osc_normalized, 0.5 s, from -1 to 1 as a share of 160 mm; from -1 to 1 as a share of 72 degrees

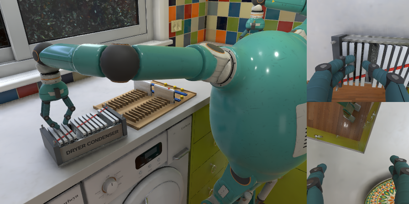R 311 -348 201, 1 1 -100, 84 54 1, 126, tips 0 -75 146, 12 74 147, -12 74 147. L 260 680 106, -6 4 -100, 13 -99 -4, 14, tips 0 17 145, 12 -14 147, -12 -14 146. Base. Camera -514 767 525, 77 -46 -45, -52 -85 -3

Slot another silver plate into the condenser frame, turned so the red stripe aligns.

[0.000, 0.000, 0.000, 0.000, 0.000, 0.000, -1.00, 0.000, 0.000, 0.000, 0.000, 0.000, 0.000, 0.000, 0.000, 0.000, 0.066, -0.281, 0.126, -0.022, -0.039, 0.007, 0.72, 0.000, 0.000, 0.000, 0.000, -0.013, 0.006, 0.000, -0.007, 0.006, 0.000, 0.000, 0.000]
